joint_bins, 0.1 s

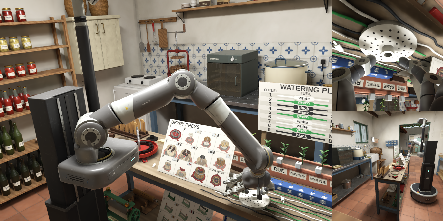R joints -39 63 -24 83 52 66 122, 595 377 54, -14 49 -86, -96 -27 0, 46, tips 0 -36 176, 30 125 157, 0 34 178, -30 125 157. Torso joints 837. Base. Camera 809 -739 799, -47 83 -30, 88 47 -8

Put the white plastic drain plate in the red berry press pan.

129 130 129 127 129 127 127 78 128 128 128 128 128 128 128 128 128 128 128 128 128 128 128 128
